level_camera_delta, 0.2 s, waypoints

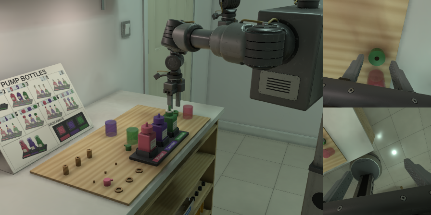R 309 296 1595, 0 100 0, 63 0 77, 110. L 60 540 1430, 0 100 0, 56 0 83, 55. Base. Camera 595, 0 36 93, 100 0 0

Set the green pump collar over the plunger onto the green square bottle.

R500500500 L500502499500481500500 B500500500
